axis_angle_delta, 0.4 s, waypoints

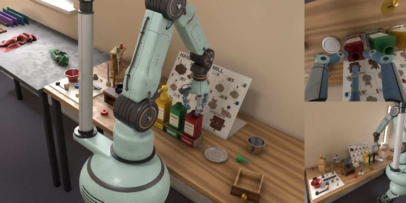R 348 -4 180, -1 1 -100, 68 73 0, 43, tips 0 -29 146, 26 15 146, -26 15 146. Base. Camera -759 -737 1036, 63 56 -53, 68 -74 3

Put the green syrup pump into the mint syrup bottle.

position: 1.7 3.2 5.4; rotation: 0.04 -0.97 0.23 9.9; gripper: 2.6; thumb: 0.0 1.0 -0.2; index: -1.1 -0.6 -0.3; middle: 1.1 -0.7 -0.3
base: 0.0 0.0 0.0
